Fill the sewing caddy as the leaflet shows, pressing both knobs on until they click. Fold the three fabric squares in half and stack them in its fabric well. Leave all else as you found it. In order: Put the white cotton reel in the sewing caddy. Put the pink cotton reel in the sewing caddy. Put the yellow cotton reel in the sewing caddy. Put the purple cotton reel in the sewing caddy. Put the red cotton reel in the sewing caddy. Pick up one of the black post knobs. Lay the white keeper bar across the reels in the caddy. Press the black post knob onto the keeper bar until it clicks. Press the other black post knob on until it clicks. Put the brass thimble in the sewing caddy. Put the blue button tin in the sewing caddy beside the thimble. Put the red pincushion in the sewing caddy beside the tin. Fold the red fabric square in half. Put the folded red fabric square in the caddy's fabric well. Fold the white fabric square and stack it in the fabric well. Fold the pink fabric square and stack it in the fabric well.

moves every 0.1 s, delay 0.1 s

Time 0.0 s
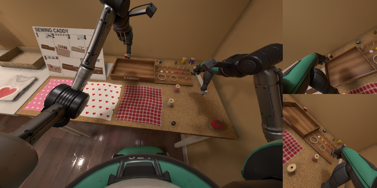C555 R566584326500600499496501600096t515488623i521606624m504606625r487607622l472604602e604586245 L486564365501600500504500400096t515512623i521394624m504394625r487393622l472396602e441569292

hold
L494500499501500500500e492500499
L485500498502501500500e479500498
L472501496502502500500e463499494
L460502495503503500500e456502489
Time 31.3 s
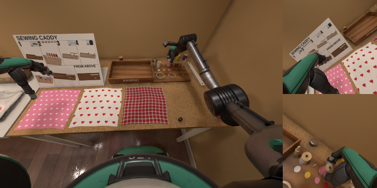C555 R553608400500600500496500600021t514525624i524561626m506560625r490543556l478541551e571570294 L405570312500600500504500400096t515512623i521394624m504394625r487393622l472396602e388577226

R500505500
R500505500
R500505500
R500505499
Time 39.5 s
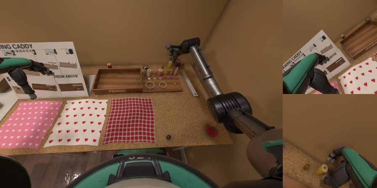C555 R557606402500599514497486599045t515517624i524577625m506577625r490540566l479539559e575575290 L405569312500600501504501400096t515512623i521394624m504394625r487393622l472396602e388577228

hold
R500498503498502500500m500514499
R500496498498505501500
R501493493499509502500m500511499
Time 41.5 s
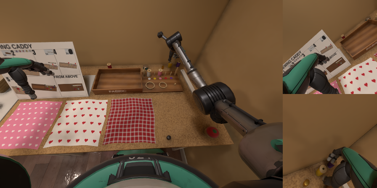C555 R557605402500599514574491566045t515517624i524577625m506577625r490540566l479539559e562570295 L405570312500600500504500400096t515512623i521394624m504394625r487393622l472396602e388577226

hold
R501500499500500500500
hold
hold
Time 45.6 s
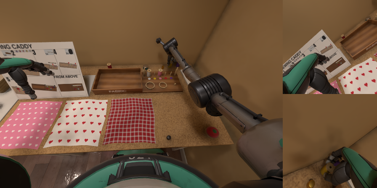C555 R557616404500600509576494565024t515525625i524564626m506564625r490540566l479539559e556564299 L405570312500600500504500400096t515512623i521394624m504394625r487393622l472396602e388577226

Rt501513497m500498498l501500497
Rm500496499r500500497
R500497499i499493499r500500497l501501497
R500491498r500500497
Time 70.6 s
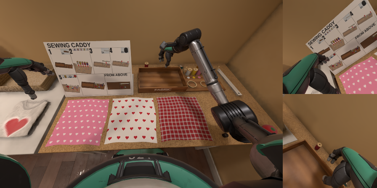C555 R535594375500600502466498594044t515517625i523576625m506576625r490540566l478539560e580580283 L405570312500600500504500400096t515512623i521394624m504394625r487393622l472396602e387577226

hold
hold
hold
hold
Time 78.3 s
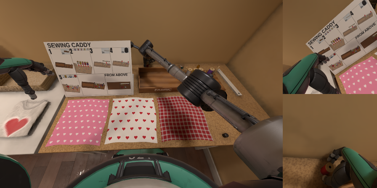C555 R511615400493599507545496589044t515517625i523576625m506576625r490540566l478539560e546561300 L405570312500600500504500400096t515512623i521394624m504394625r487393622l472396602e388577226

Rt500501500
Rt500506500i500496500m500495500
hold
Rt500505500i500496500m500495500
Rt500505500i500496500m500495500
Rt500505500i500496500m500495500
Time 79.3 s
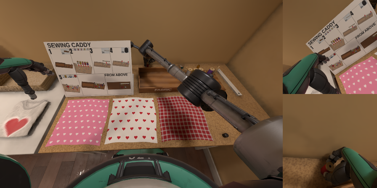C555 R511615400493599507545496589024t515527625i523567625m506565626r490540566l478539560e546561300 L405570312500600500504500400096t515512623i521394624m504394625r487393622l472396602e388577226

Rt500503499i501500500m500499499
Rt500509497i500498499m500496498r500500499l501500499
Rt501514497i499496499m500493498r500500497l501500497
Rt501512497m500494498
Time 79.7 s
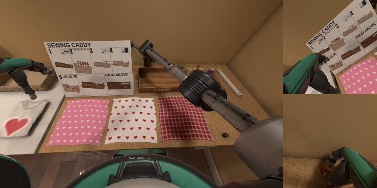C555 R511615400493599507545496589023t515528624i524566625m506565625r490540566l478539559e546561300 L405570312500600500504500400096t515512623i521394624m504394625r487393622l472396602e388577226

Rr500500497l501500497
Rm500493498r500500497l501501497
Ri499495498
Rr500500497l500500498
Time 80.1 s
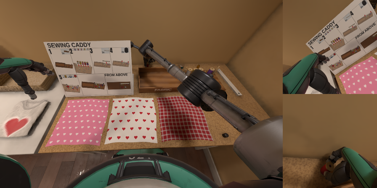C555 R511615400493599507545496589021t515529624i524566625m506565626r490540562l479539556e546561300 L405570312500600500504500400096t515512623i521394624m504394625r487393622l472396602e388577226

Rl500500498
Rr500501497l500500498
R500495499l500501498
R500489500m499493497
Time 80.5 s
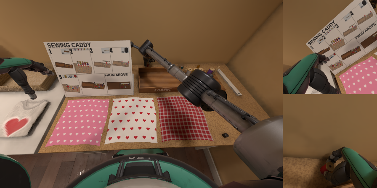C555 R511615400493599507545496589021t515529624i523566625m507564626r490540559l479540553e546561300 L405570312500600500504500400096t515512623i521394624m504394625r487393622l472396602e388577226

R502481500r499501499l500501499
R504474499
R508471499
R513471498r500501499l500501499
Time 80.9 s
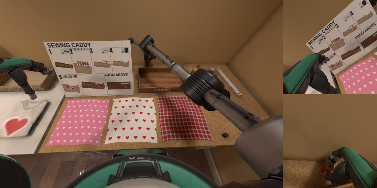C555 R512608400493599508545496589021t515529624i523566625m506564625r490542557l479541552e549561300 L405570312500600500504500400096t515512623i521394624m504394625r487393622l472396602e388577226

R516473497
R518477495t501512497r500501499
R521482493499497500500t501514496i500494499
R524487491499493500500m500493497
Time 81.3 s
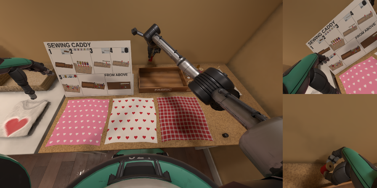C555 R518597398493599508545496589021t516529624i523566625m506564625r490542556l478542551e557560301 L405570312500600500504500400096t515512623i521394624m504394625r487393622l472396602e388577226

R526491489500490500500t500515496
R527494487500489500500m500492497e537508490
R528496485499489500500
R528496485499489500500
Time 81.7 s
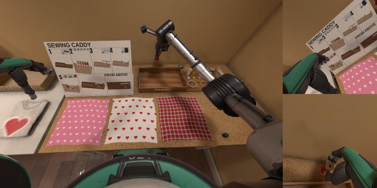C555 R529593394492599507533496594021t515529624i524565625m506564625r490543556l478542551e571564297 L405570312500600500504500400096t515512623i521394624m504394625r487393622l472396602e388577226

R527496484500490500500
R526497483500490500500
R525498482499490500500
R525498481499490500500
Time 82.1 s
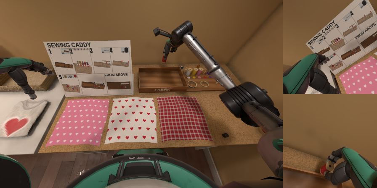C555 R540591387492600505518496598020t515529624i524566625m506564625r490543556l478542551e585567291 L405570312500600500504500400096t515512623i521394624m504394625r487393622l472396602e388577226

R525497481500490501500
R525498481500490501500
R521498483499492500500
R516499487499494500500t501514496i498493498
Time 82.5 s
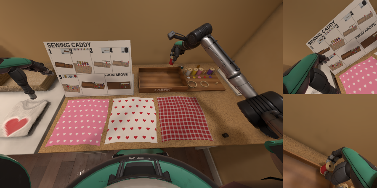C555 R551590379491599504503496600020t515529624i524566625m506564625r490543556l478542551e597568282 L405570312500600500504500400096t515512623i521394624m504394625r487393622l472396602e388577226

R510499492499496500500
hold
hold
R500500500500500500500
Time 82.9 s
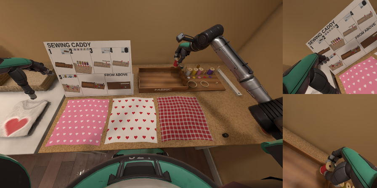C555 R556590375490600502497497600020t515529624i524566625m506564625r490543556l478542551e602567278 L405570312500600500504500400096t515512623i521394624m504394625r487393622l472396602e388577226

hold
hold
Li499500500m500508500r500502501
Li497500500m500530494r500525500l501510505
Li495500500m501553474r501555484l504540505
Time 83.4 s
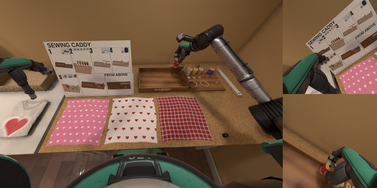C555 R556590375490600502497497600020t515529624i524566625m506564625r490543556l478542551e602567278 L405570312500600500504500400096t515512623i521394624m504399625r487395622l472396602e388577226

Li495500500m502551453r502559458l507562483
Lm502530457r502538446l506552457
Lm501509476r502512463l503524456
Lm501501492l500502474
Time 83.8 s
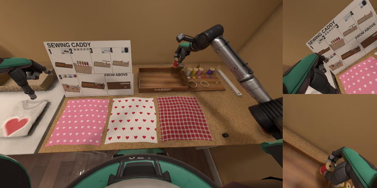C555 R556590375490600502497497600020t515529624i524566625m506564625r490543556l478542551e602567278 L405570312500600500504500400072t515512623i515395624m506456578r490460575l479462576e388577226

Lm500500498r500500496l500499493
Ll501500498
Li500502501l501500498
L497501500501502501500t500494502i500512502
L492502499501506502500t500489502i500517502
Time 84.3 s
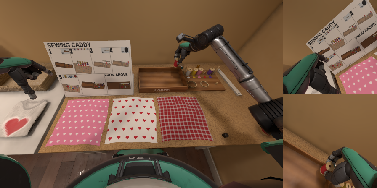C555 R556590375490600502497497600020t515529624i524566625m506564625r490543556l478542551e602567278 L405570312500600500504500400072t515512623i515395624m506456574r490460567l479461561e388577226

L485504498502510503500t500489501l500500499
L479506497504513505500t500489500i500510500
L475507497505515506500t500491499i500510499
L474507497504517506500t500490500i500510500
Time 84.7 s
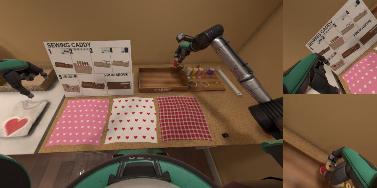C555 R556590375490600502497497600020t515529624i524566625m506564625r490543556l478542551e602567278 L399571312496600504490504401050t515500625i515412626m506456574r490460566l479461560e390579223

L475507497504517506500t500489500i500510500
L475507497504516506500t500489500i500505500
L475507497504516506500t500490500i500504500
L475507497504517506500t500493499i501511498m500500499r500500499l500500499
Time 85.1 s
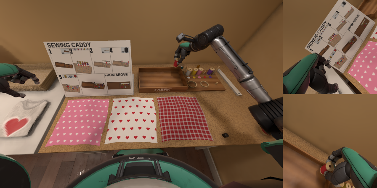C555 R556590375490600502497497600020t515529624i524566625m506564625r490543556l478542551e602567278 L388574311489599513466508406031t515487625i515424626m506456574r490460566l479461560e393581219

L475508497504517506500t500501500i500501500m500501500r501500500l500499500
L475508498504516506500t500499500i500501500m500500501r500499500l501500500
L475507498504516506500i499495500m500500501r500500501l500500501
L474507497505517506500i500498500
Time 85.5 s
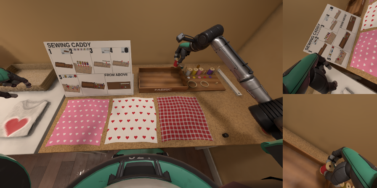C555 R556590375490600502497497600020t515529624i524566625m506564625r490543556l478542551e602567278 L377578310485596522443510418025t515482624i516428625m506457574r490460566l479461559e392581218

L474507497505517506500
L475508497504516506500
L475507497504516506500r500500499
L474507497504517506500
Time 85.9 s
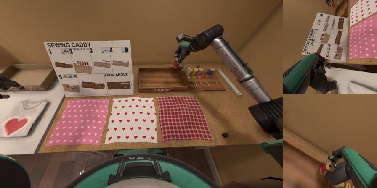C555 R556590375490600502497497600020t515529624i524566625m506564625r490543556l478542551e602567278 L366581309484593533424510435024t515481624i516426625m506457575r490460567l478461560e390579219

L474507497504517506500
Rt501513497i499492498 L474507497504516506500
L474508497504516506500
L474508498504517506500
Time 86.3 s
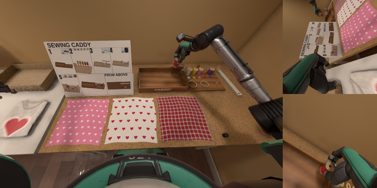C555 R556590375490600502497497600020t515529624i524566625m506564625r490543556l478542551e602567278 L355584309485589543410506456024t515481624i516426625m506457575r490460566l478461560e386574222

L478507498503515505500
L483505498502511504500
L490502499502506503500
L496500500
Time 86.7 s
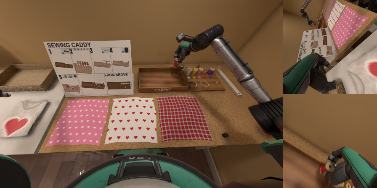C555 R556590375491600502497497600021t515529625i524565625m506563625r490543556l478542551e602567278 L346587308489586550403501477024t515481624i516426625m506457575r490460566l478461560e382568226

hold
hold
hold
B500501499
B500502497
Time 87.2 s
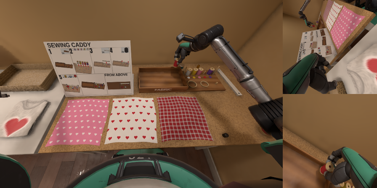C555 R556590375490600502497497600021t515529625i524565625m506563625r490543556l478542551e602567278 L344587308489585552402500479024t515481624i516426625m506457575r490460566l478461560e382568227

B500502496
B500503494
B499504492
B499505490
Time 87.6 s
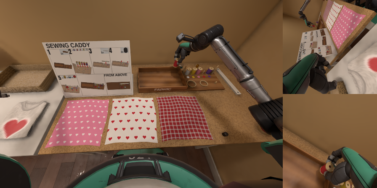C555 R556590375490600502497497600021t515529625i524565625m506563625r490543556l478542551e602567279 L344587308489585552402500478024t515481624i516426625m506457575r490460566l478461560e382568226

B500506489
B500507488
B499507487
Rt502514496m501494497 B499508485
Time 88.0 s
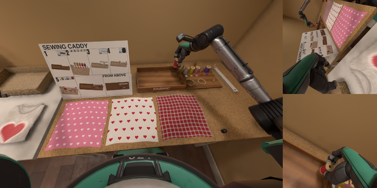C555 R556590375490600502497497600021t515529625i524565625m506563625r490543556l478542551e602567279 L344587308489585552402500478024t515481624i516426625m506457575r490460566l478461560e382568226

R500499499 B500508484
B500509484
B499509483
Rt501510498i498495499m500496499r500501500 B499509482
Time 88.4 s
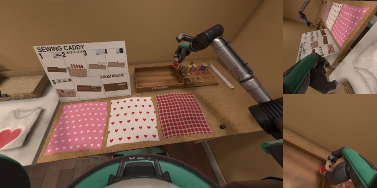C555 R556590375490600502497497600021t516529625i524565625m507563625r490543556l478542551e602567279 L344587308489585552402500478024t515481624i516426625m506457575r490460566l478461560e382568226

Ri498495498 B499509482
B499510483
B499509483
B500509483
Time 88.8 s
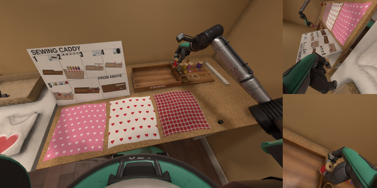C555 R556590375490600502497497600021t516528625i523566625m507564625r490543556l478542551e602567279 L344587308489585552402500478024t515481624i516426625m506457575r490460566l478461560e382568226

B500509483
B499509484
B499508484
B499507485
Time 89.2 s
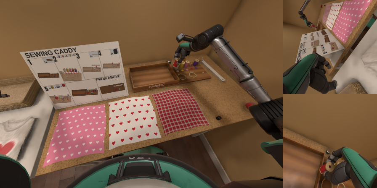C555 R556590375490600502497497600021t516528625i523566625m507564625r490543556l478542551e602567279 L344587308489585552402500478024t515481624i516426625m506457575r490460566l478461560e382568226

B500507487
B500506489
B500505490
B499505491
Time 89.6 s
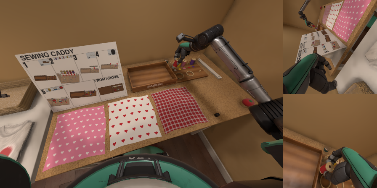C555 R556590375491600502497497600021t516528625i523566625m507564625r490543556l478542551e602567279 L345587308489585552402500478024t515481624i516426625m506457575r490460566l478461560e382568226

B499504493
B500503494
Rt500510497
B500501498
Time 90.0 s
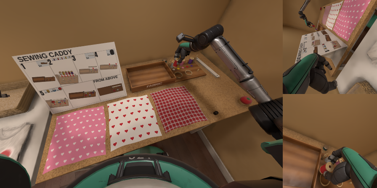C555 R556590375490600502497497600021t516528625i523566625m507564625r490543556l478542551e602567279 L344587308489585552402500478024t515481624i516426625m506457575r490460566l478461560e382568227

hold
hold
hold
hold
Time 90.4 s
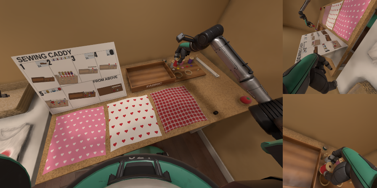C555 R556590375490600502497497600021t516528624i523566625m507564625r490543556l478542551e602567278 L344587308489585552402500478024t515481624i516426625m506457575r490460566l478461560e382568227

hold
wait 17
Rt499510498i500495499
hold
hold
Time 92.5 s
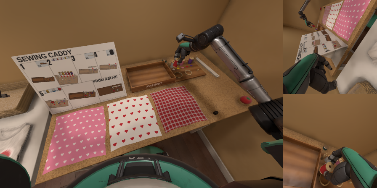C555 R556590375490600502497497600021t515528624i523566625m507564625r490543556l478542551e602567278 L344587308489585552402500478024t515481624i516426625m506457575r490460566l478461560e382568227

hold
hold
L500500501
L501501504
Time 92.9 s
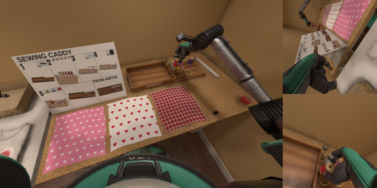C555 R556590375490600502497497600021t515528625i524565625m507564625r490543556l478542551e602567278 L344587308489585552402500478024t515481624i516426625m506457575r490460566l478461560e382568227

L501503509
L501505515
Rt502510497 L502507519501501500500
L503508521
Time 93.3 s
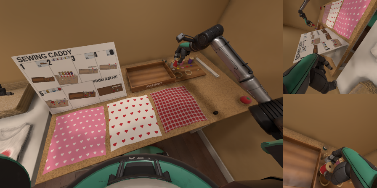C555 R556590375491600502497497600021t515528625i524565625m507564625r490543556l478542551e602567278 L345588313489585552402500479024t515481624i516426625m506457575r490460566l478461560e381567229

L503508520501501500500
L502507520
L502507521502500501500
L502507521
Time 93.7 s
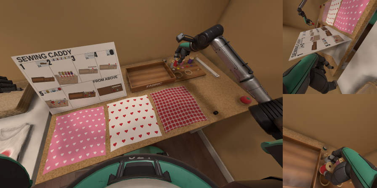C555 R556590375491600502497497600021t516529624i524565625m507564625r490543556l478542551e602567278 L346592322490584553402500480024t515481624i516426625m506457575r490460566l478461560e381565235

L503508521501501500500
L503507521501501500500
L503507521
L502507521501500500500
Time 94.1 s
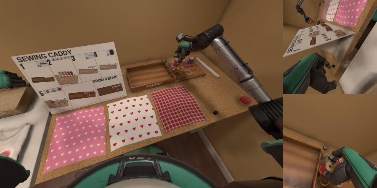C555 R556590375491600502497497600021t516529624i524565625m507564625r490543556l478542551e602567278 L347595331490584554402500481024t515481624i516426625m506457575r490460566l478461560e381564242

L502507521502501500500
L503508520
L505508520
L506508519501500501500
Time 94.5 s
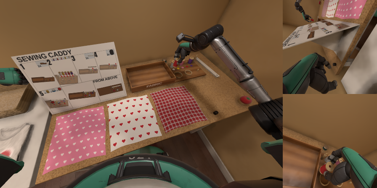C555 R556590375491600502497497600021t516529624i524565625m507564625r490543556l478542551e602567278 L348599340491583555402501482024t515481624i516426625m506457575r490460566l478461560e383563251

L508508518
L509509516
L511510516
L513510515
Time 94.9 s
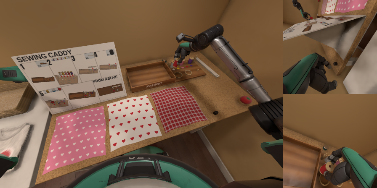C555 R556590375491600502497497600021t516529624i524565625m507564625r490543556l478542551e602567278 L352603348490582556402501482024t515481624i516426625m506457575r490460566l478461560e386563257

L514510514
L514510513
L514511513
L514510514
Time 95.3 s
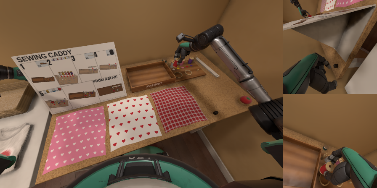C555 R556590375491600502497497600021t516529624i524565625m507564625r490543556l478542551e602567278 L358607354490582556402501482024t515481624i516426625m506457575r490460566l478461560e388565261

L515510513
L516509511
L517508510
L515506508
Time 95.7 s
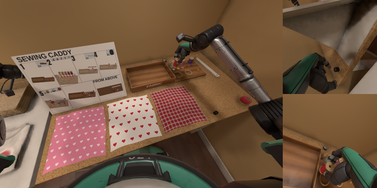C555 R556590375491600502497497600021t516529624i524565625m507564625r490543556l478542551e602567278 L364612359490582556402500481024t515481624i516426625m506457575r490460566l478461560e392567264

L511504505
L506502502
hold
hold
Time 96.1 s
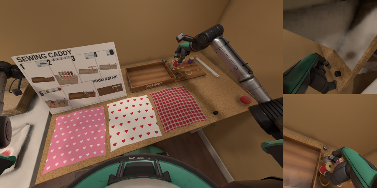C555 R556590375490600502497497600021t516529624i524565625m507564625r490543556l478542551e602567278 L368613362490582556402500481024t515481624i516426625m506457575r490460566l478461560e393569264

hold
L500501501
L500503502
L500504503
L500504503
L500504503501501500500
